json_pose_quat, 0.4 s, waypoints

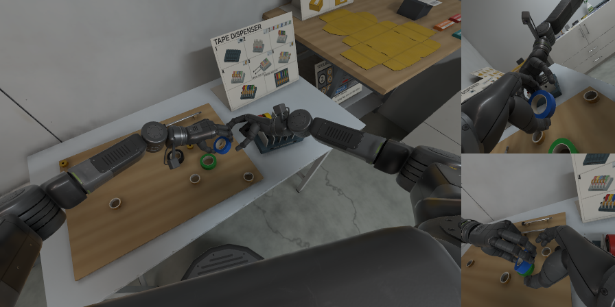R 475 -122 128, -18 83 -53, 98 18 -6, 74, tips 15 2 124, 24 91 125, 6 91 125, -10 40 66, -22 39 60. L 467 -79 115, 4 -53 -85, -18 83 -53, 56, tips 16 -11 124, 24 -81 125, 6 -81 125, -10 -43 56, -22 -42 51. Base. Head -13 56. Camera 66 -18 678, 53 -12 -84, -22 -97 0
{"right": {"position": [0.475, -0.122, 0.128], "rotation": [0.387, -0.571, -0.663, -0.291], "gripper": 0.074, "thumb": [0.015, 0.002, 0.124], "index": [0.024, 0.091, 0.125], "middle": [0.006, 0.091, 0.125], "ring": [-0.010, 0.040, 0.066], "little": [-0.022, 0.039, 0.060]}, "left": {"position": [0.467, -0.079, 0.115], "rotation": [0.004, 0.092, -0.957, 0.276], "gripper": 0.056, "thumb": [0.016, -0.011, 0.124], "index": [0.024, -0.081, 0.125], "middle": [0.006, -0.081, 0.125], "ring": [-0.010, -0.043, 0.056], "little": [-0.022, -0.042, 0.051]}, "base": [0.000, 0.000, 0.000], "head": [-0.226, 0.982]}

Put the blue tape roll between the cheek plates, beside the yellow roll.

{"right": {"position": [0.471, -0.103, 0.117], "rotation": [0.388, -0.575, -0.660, -0.289], "gripper": 0.075, "thumb": [0.015, 0.003, 0.124], "index": [0.024, 0.089, 0.125], "middle": [0.006, 0.090, 0.125], "ring": [-0.010, 0.041, 0.065], "little": [-0.021, 0.039, 0.059]}, "left": {"position": [0.467, -0.078, 0.112], "rotation": [0.002, 0.092, -0.957, 0.276], "gripper": 0.041, "thumb": [0.016, -0.027, 0.122], "index": [0.023, -0.072, 0.124], "middle": [0.006, -0.073, 0.123]}, "head": [-0.225, 0.982]}
